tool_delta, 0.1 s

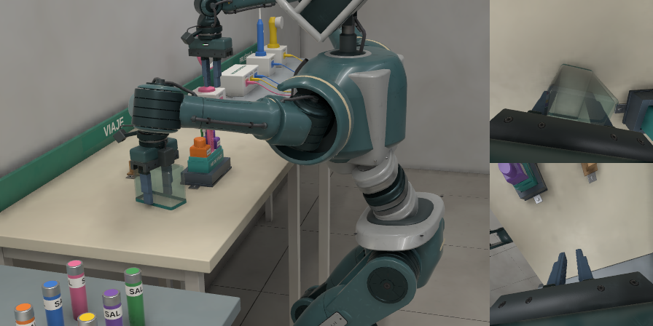R -102 433 1914, 1 100 0, -89 1 45, 19. L -216 599 1523, 1 100 0, 58 0 82, 55. Base. Camera 617, -1 33 94, 100 3 0

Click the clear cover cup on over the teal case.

R500500500 L500500492500500500495 B500500500
